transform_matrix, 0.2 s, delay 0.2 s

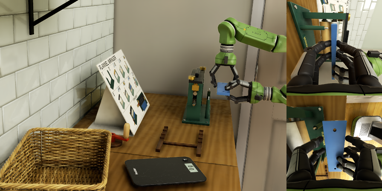R 600 -165 1043, 0 0 -100, -100 0 0, 56, tips 18 -35 146, 18 37 146, -18 36 146, -18 -35 146. L 580 -99 1033, 100 0 -1, 1 0 100, 5, tips 19 9 146, 18 -12 146, -18 -12 146, -18 10 146. Base. Camera 666 1589 1442, 16 -95 -26, -98 -18 5
right matrix: 0.000 -1.000 0.003 0.600 -1.000 0.000 0.003 -0.165 -0.003 -0.003 -1.000 1.043; gripper: 0.056; thumb: 0.018 -0.035 0.146; index: 0.018 0.037 0.146; middle: -0.018 0.036 0.146; ring: -0.018 -0.035 0.146
left matrix: 0.004 0.005 1.000 0.580 1.000 -0.003 -0.004 -0.099 0.003 1.000 -0.005 1.033; gripper: 0.005; thumb: 0.019 0.009 0.146; index: 0.018 -0.012 0.146; middle: -0.018 -0.012 0.146; ring: -0.018 0.010 0.146
base: 0.000 0.000 0.000

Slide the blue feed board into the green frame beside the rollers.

right matrix: -0.005 -1.000 -0.001 0.597 -1.000 0.005 0.002 -0.187 -0.002 0.001 -1.000 1.067; gripper: 0.068; thumb: 0.018 -0.042 0.146; index: 0.018 0.042 0.146; middle: -0.018 0.042 0.146; ring: -0.018 -0.042 0.146
left matrix: 0.006 0.004 1.000 0.585 1.000 -0.003 -0.006 -0.099 0.003 1.000 -0.004 1.035; gripper: 0.000; thumb: 0.019 -0.018 0.130; index: 0.018 0.026 0.122; middle: -0.018 0.024 0.123; ring: -0.018 -0.026 0.122
